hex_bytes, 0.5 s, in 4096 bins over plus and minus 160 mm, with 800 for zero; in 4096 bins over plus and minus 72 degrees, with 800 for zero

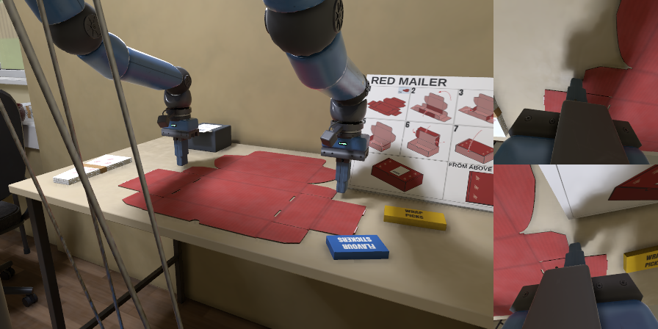R 218 298 771, 1 100 1, 89 0 -46, 0. L -185 298 979, 0 100 2, 89 0 -46, 0. Base. Camera 325, 0 30 95, 100 0 0

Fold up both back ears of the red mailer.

8097E98DC7FB7F2800FFF8148118E47F87ED800FFB800800800
